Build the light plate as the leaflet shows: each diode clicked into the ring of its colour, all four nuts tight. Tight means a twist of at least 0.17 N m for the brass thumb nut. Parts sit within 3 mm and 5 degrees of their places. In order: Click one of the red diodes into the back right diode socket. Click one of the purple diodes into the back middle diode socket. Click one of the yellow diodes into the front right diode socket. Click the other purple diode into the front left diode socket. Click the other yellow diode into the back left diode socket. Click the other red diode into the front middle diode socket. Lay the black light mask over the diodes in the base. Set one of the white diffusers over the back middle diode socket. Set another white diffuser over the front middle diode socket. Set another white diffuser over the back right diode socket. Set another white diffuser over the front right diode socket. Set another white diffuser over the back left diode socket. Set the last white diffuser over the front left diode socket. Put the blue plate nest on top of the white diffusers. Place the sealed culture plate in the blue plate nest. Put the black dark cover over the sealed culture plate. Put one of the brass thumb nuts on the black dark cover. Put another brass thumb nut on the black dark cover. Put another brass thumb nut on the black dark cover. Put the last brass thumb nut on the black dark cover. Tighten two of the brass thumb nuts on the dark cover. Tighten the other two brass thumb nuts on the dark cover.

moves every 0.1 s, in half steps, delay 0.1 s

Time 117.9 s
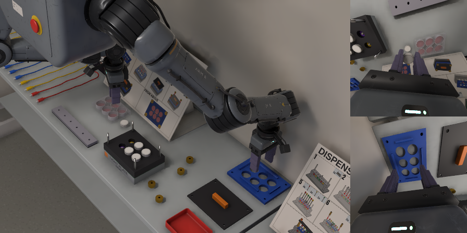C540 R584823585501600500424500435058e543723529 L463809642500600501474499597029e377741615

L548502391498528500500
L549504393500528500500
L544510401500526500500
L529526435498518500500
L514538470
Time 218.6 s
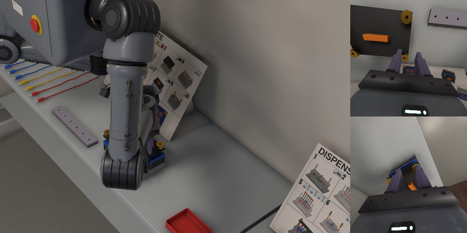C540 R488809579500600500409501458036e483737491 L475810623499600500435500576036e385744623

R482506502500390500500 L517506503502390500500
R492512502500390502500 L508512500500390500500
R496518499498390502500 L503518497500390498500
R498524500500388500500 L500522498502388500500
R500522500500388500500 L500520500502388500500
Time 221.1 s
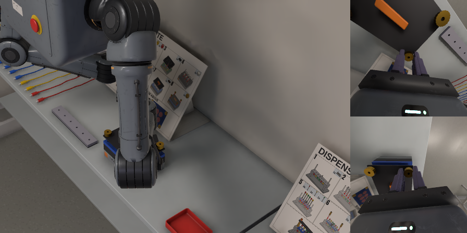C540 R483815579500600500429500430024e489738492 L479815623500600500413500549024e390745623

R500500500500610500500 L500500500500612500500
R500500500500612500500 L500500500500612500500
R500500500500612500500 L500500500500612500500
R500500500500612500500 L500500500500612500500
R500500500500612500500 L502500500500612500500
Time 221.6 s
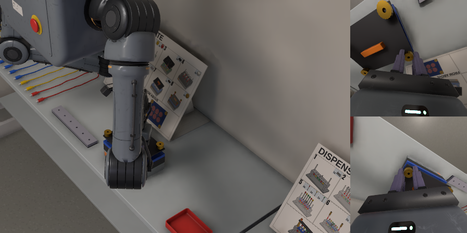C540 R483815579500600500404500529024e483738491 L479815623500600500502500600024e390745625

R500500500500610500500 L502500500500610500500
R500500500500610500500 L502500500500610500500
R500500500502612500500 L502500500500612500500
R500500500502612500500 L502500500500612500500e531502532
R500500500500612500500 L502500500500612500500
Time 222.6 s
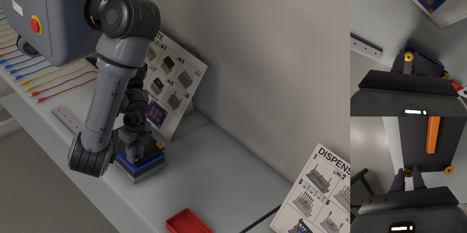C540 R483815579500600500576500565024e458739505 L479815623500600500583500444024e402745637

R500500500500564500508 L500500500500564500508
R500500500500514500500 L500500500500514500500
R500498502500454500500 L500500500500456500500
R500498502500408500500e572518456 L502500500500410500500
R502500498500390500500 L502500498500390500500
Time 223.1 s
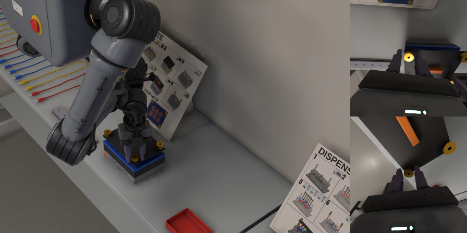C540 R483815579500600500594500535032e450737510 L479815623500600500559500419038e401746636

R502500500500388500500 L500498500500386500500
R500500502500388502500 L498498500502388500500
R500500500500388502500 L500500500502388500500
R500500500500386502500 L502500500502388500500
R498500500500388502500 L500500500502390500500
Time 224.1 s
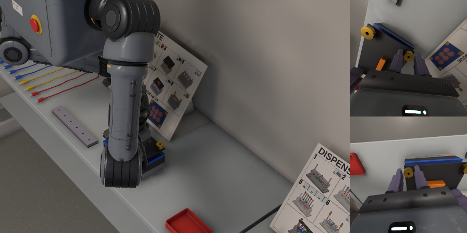C540 R483815579501600500420501560032e481738492 L479815623500600499536501593032e390745624

R500500500500390502500 L500500500500390500500
R498500500500388502500 L500500500500390500500
R500500500500388500500 L502500500502388500500
R500500500500388500500 L500500502502388500500
R500500502500390500500 L500500500500388500500
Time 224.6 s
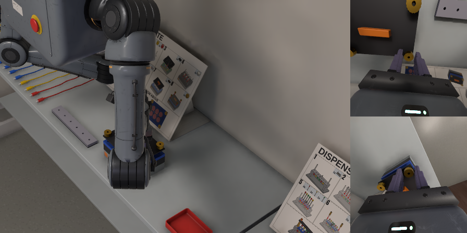C540 R483815579500600500409500459032e487737491 L479815623500600500435500576032e390745622

R498500500500390500500 L500500500500390500500
R500500500500388500500 L500500500500390500500
R500500500500390502500 L500500500500388500500
R500500500498390502500 L500500500500388502500
R498500500498388500500 L500500500500390502500
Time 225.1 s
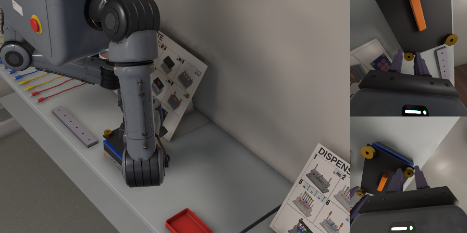C540 R483815579500600500493500400032e494738495 L479815623500600499402500480032e395745617

R500500502500396500488 L500500502502398500488
R502500498500438500500 L500500500502436502500
R498502498500480502500 L500500498500478502500
hold
R500500500
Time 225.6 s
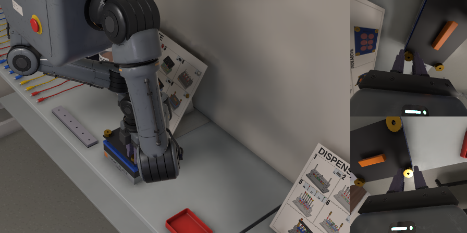C540 R483815579500600500560500420025e502739500 L479815623500600500440500420024e401745612

R500500500500500500500
R500500500500500500494 L498502502500502500495
hold
hold
R500500500500548500500 L498502502500548500500
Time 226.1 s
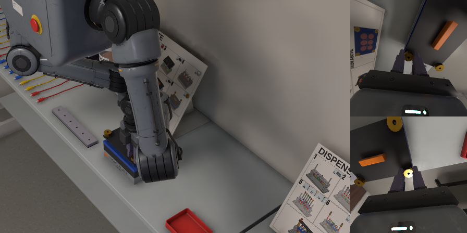C540 R483815579500600500560500420024e501739500 L479815623500600500440500420024e401745611

R500500500500596500500 L498502502500596500500
R500502500500612500500 L498502502502612500500
R498502500498614500500 L498502502502614500500
R498502500498614500500 L500502502500616500500
R498500500500614500500 L500502502500616500500
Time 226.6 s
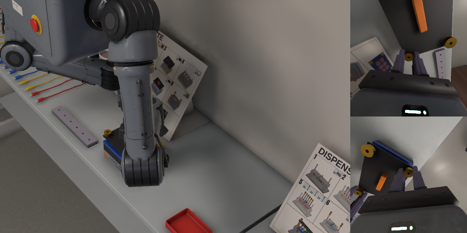C540 R483815579500600500487500401024e493738495 L479815623500600500401500485024e395745618

R498500500500614502500 L500502502500614500500
R498500502500612502500 L500502502500614500500
R500500502500612500500 L502502502502616500500
R500500502500614500500 L502502502500616500500
R500502502500614500500 L502502502500614500500
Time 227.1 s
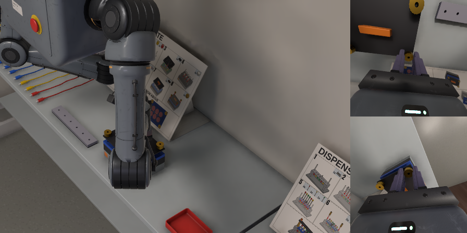C540 R483815578500600499403500475024e486737491 L479815623499600500449500586024e390745622

R500502502502612500500 L502502502500614498500
R500502502502614500500 L502502502500616498500
R500502502500614500500 L502502502500616498500
R500502502500612500500 L502502500500616500500
R500502502500612500500 L502502500500614500500
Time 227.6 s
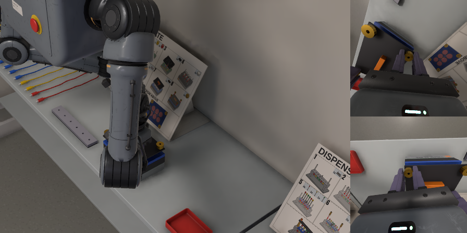C540 R483815579500600500432500573024e481738492 L479815623500600500551500586024e390745624

R500502502500614500500 L502502500500614500500
R502502502502614500500 L502502500500616498500
R502502502502612500500 L502502500500616498500
R502502502500612500500e435504539 L502502498500614500500
R502502502500614500500 L502502498500614500500
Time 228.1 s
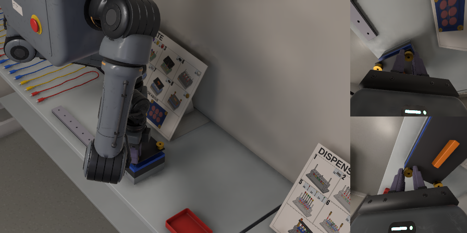C540 R483815579500600500531500595024e471739498 L479815623500600500600500496024e394745629

R500502502500614500500 L502502498500616500500e524502526
R500502502500614500500 L502502498500616500500
R500502500500606500515 L500502498500608500514
R500502500500566500508 L500502500500568500508
R500502500502516500500 L500502500500518500500
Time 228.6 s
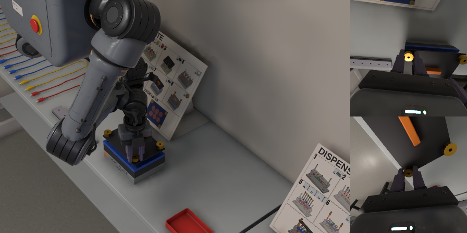C540 R483815579499600500597501524024e448737511 L479815623500600500551500414024e401745636

R500500502502456500500e535510472 L500502500500458500500
R500500502500410500500 L500500498500412500500
R503500497500390498500 L502498498500392498500
R500500500500386500500 L500498500502388500500
R498500500500388502500 L498500500500388500500
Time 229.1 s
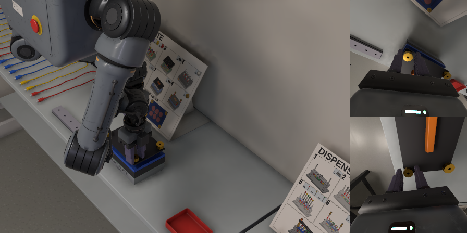C540 R484816579501600500572500570032e459739505 L479816623500600500587500450032e398746631

R500500500500388502500 L500500500500388500500
R500498502500388502500 L500500500502390500500
R500498502500388500500 L500500500502390500500
R500500502502390500500 L500500502502390500500
R498500500502390502500 L500500500500388500500
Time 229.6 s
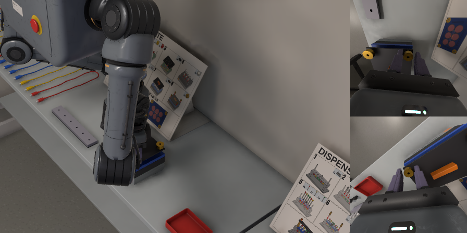C540 R483816579501600499462501592032e477739495 L479816623500600500579500561032e392745626

R498498500500390502500 L498500500500388500500
R500500500500388500500 L500500500502390500500
R502500502500388500500 L500500500502388500500
R500500500500390502500 L500500502502388500500
R498500500500390502500 L500500500500388500500
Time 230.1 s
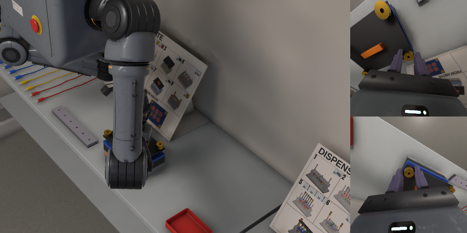C540 R484816579501600500401501511032e484738491 L479816623500600500483500599032e390745624

R498500500500388500500 L500500500500388500500
R500500500500388500500 L500500500500390500500
R500500500500388500500 L502500500502390500500
R500500500500390500500 L500500500502388500500
R502500502500390500500 L500500500500388500500
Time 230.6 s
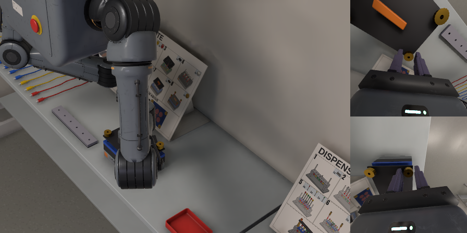C540 R483816579501600500443501418032e490738492 L479816623500600500406500533032e392745621

R500500500498388502500 L500500500500388500500
R498500500498388502500 L500502500500390502500
R498500500500390500500 L500500500500390502500
R500500500500398500488 L500500500500396500488
R502502498500436500500 L500500500502436500500
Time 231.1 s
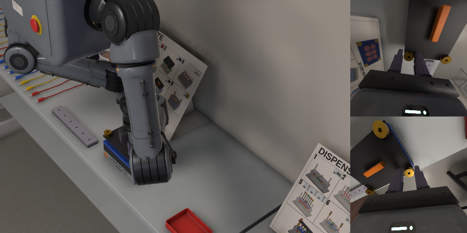C540 R483815579500600500535500406032e498739497 L479816623500600500419500441032e398746614

hold
R498500500498498500500 L498500502500498502500
R500500500
hold
R500500500500500500494 L500500502500502500494
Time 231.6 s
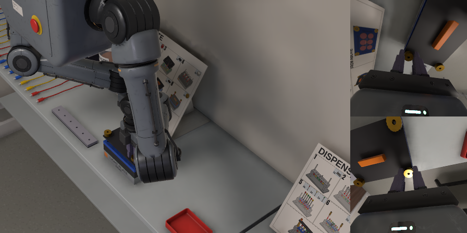C540 R483816579500600500560500420024e501740500 L479816623500600500440500420024e401745611

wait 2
R500500500500548500500 L500500502500548500500
R500500500500596500500 L500502502500596500500
R498500500500612500500 L500502502500612500500
R498500500500612500500 L500502502500612500500
R498500500500612500500 L500502502502614500500
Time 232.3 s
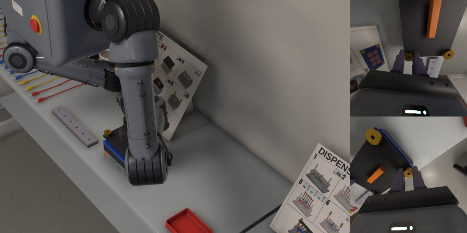C540 R483816579500600500508500400024e494739496 L479816623500600499406499465024e397746616

R500500502500614500500 L500502502502614500500
R500500502500614500500 L500500502500614500500
R500500500500614500500 L500502502500614500500
R500500500500612500500 L502502502500614500500
R500500500500612500500 L502502502500614500500
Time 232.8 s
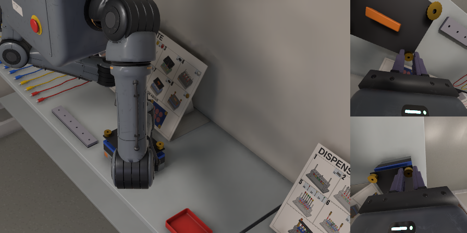C540 R483816579500600500416500446024e487738492 L479816623500600500424500566024e391745622

R500500500500612500500 L502502502500614498500
R500500500500612500500 L502502502500614498500
R500500500500612500500 L502502502500614500500
R500500500500612500500 L502502502500614500500
R500500502500610500500 L502502500500614500500
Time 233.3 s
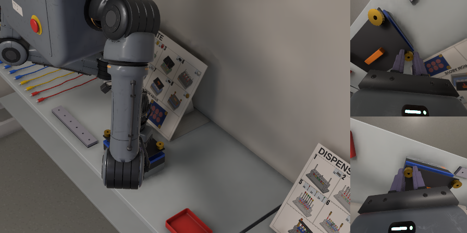C540 R483816579500600500408500539024e481738492 L479816623500600500511500599024e390745624

R500500502500610500500 L502502500500614498500
R500500502500612500500e460506523 L502502500500614498500
R500500502500612500500 L502502500500614500500
R500500502500612500500 L502502500500614500500
R500500502500612500500 L502502500500614500500
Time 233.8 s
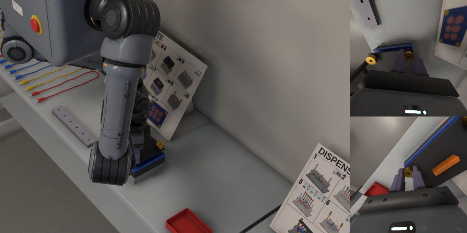C540 R483816579500600500490500600024e473739497 L479816623500600500593500538024e393745627

R500500502502612500500 L502502500500614500500
R500500502502612500500 L502502500500614498500
R500500502500610500500 L502502500500614498500
R500502502500604500515 L500502500500606500514e530496543
R500502500500564500508 L500502500500566500508
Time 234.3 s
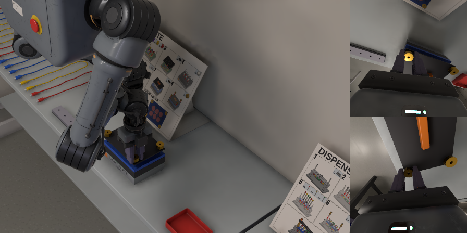C540 R483816579500600500588500547024e452737508 L479816623500600500570500429024e400745635

R500502500500514500500 L500502500500518500500
R500500502500454500500e535512474 L500500500500458500500
R503500503502408500500 L500500500500410500500
R502500500500390500500e587520447 L502500498502392500500
R500500500500386500500 L500500500502388500500
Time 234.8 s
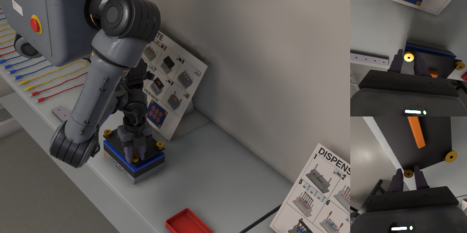C540 R483816579500600500585500553032e453737508 L479816623499600499574500433032e399745634

R502500500500388500500 L500500502502388498500
R498500500500388502500 L500500500500388500500
R498498502500388502500 L500500500500388500500
R500498500500388502500 L502500498502390500500
R500500502500388502500 L498500502502390500500
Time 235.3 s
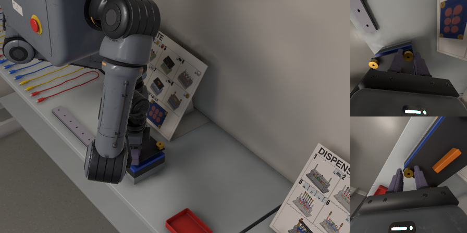C540 R483816579500600500494500600032e473739497 L479816623500600499594501534032e393745627

R500500502500390502500 L498500500500390500500
R500498500502390500500 L500500500500388500500
R500498500502388500500 L502500500502388500500
R500500500500388502500 L500500500502390500500
R500500502500390502500 L498500500502388500500
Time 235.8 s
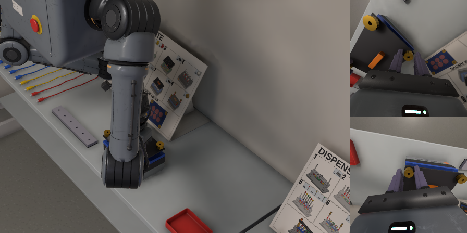C540 R483816579501600500409501542032e482738492 L479816623500600500516500599032e390745624

R498500500500390500500 L500500500500388500500
R500500500500388500500 L502500500500390500500
R500500500500390500500 L502500500500390500500
R498500500500390502500 L500500500502388500500
R500500500500388500500 L500500500502388500500
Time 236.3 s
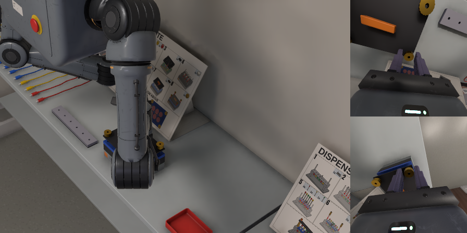C540 R483816579500600500420500440032e488738492 L479816623500600499421500561032e391745621

R500500502500388500500 L500500502500390500500
R500502500498390500500 L500500500500390500500
R498502498498390500500 L498500500500388502500
R498500500500388502500 L500500500500388502500
R502500500500398502488 L502500500500398500488
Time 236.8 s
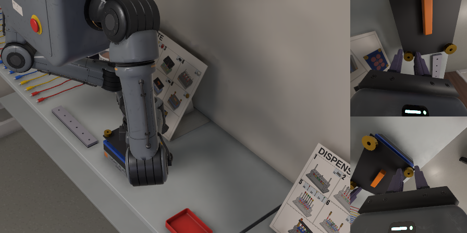C540 R483816579501600500514500401032e497739496 L479816623500600500409500459032e397745615

R500500500500438500500 L500500500500438500500
R500500500498478500500 L498502500502478502500
hold
hold
hold
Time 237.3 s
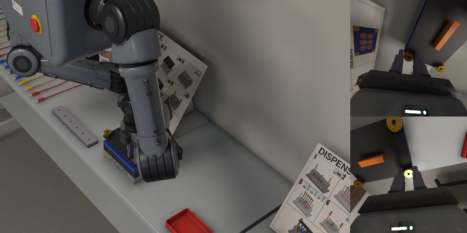C540 R484816579500600500560500420024e502739500 L479816623500600500440500420025e401745610

R498500500500500500495
L500498500500500500494
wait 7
R498502500500548500500 L502498500500548500500
R498502500500596500500 L502498502498596500500
R498502500500614500500 L500498502498612500500
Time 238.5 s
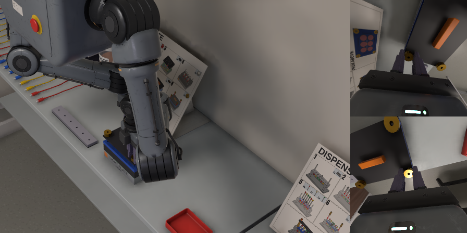C540 R484816579500600500549500413024e500739499 L479816623499600500429500429024e400745612

R498502500502614500500 L500498502500612500500
R498502500502614502500 L500498502500614498500
R498502500500614502500 L500498502500614498500
R498502502500614502500 L500498502500614500500
R498502502500612500500 L500498502500612500500
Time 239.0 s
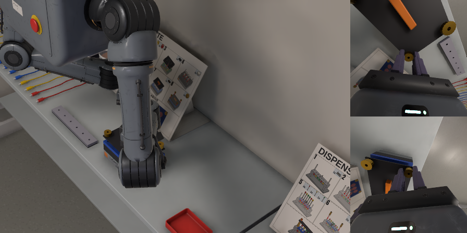C540 R483816578500600500456500410024e491738493 L479816623500600499402500518024e393745619

R498502502500612500500 L502498502500612500500
R498502502500614502500 L502498502500612500500
R500502502502616502500 L502498502500612498500
R500502502502614500500 L502498502500612498500
R500502502500614500500 L502498502500612498500
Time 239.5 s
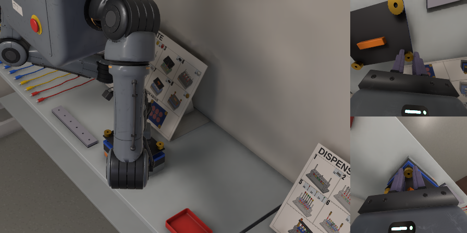C540 R483816578500600499400500496024e484737491 L479816623499600500470500595024e390745623

R500502502500614500500 L502498502500612500500
R500502502500614500500 L502498502500610500500
R500502502500614500500 L502498500500610500500
R502502502500614500500 L502498500500612498500
R502502502502614500500e445506528 L502498500500612498500
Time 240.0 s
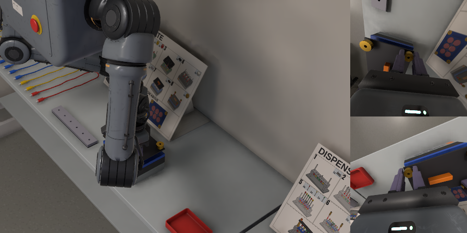C540 R483816578500600499458501591024e478739494 L479816623499600500576500564024e391745626

R502502502502614500500 L502498500500612500500
R502502502500614500500 L502498500500612500500
R502502502500612500500 L502498500500610500500
R502502502502614500500 L502498500500610500500
R502502502502614500500e401478552 L502500500500612500500
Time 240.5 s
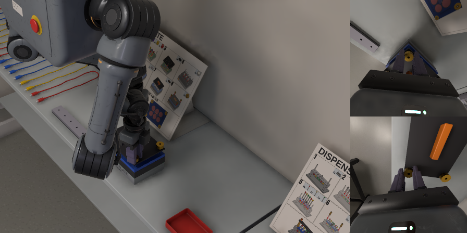C540 R483816579500600500559500581024e462739503 L479816623500600500593500464024e396746631

R502502500500606500515 L502500502500604500514
R500502500500568500508 L502500502500564500508
R500502500500516500500 L502500502500514500500
R500502500500456500500 L502500502500454500500
R502500500500410500500e573522450 L502500502500406500500
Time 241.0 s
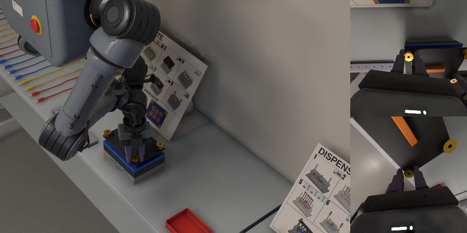C540 R483816579500600500597500523036e444735513 L479816623499600500547500412024e403745638

R502498500500392500500 L500500498500390500500
R502498500500388500500 L500500498502388500500
R500500502500388502500 L500500502502388500500
R500500500500388502500 L498500502502388500500
R500500500500388500500 L498500500502388500500
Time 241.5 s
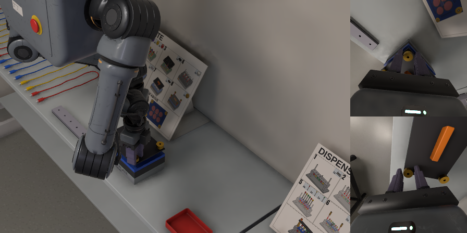C540 R483816579500600500536500593032e466740501 L479816623500600500600500491032e395746629

R500500500500390500500 L500500500502388500500
R500498500500390502500 L500500500500388500500
R498498500500388502500 L500500500500388500500
R500500500502388502500 L500500500502390500500
R500500502500390502500 L500500502502390500500
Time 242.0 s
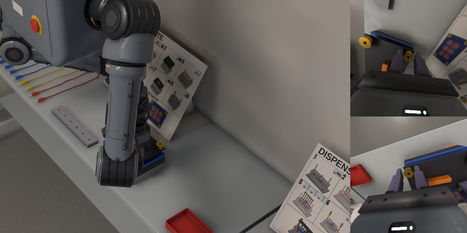C540 R483816578500600499435501576032e479739493 L479816623499600499555501584032e391745625

R500500500500390500500 L498500500502388500500
R500500502500388500500 L500500498500388500500
R500500500500388502500 L502500500500390500500
R498500500500390502500 L500500500502390500500
R498500500500390500500 L500500500502388500500
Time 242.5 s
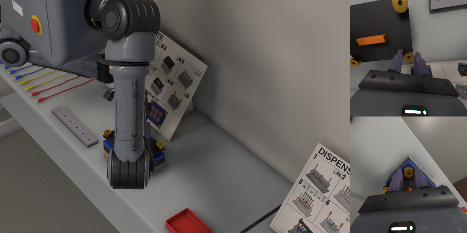C540 R483816579500600500402500479032e485738491 L479816623500600499453500588032e390745622

R502500500500388500500 L500500500500388500500
R500500500500388502500 L502500500500390500500
R500500500500390502500 L500500500500390500500
R500500500500390500500 L500498502502388500500e528502478
R500500500500390500500 L500500500500388502500
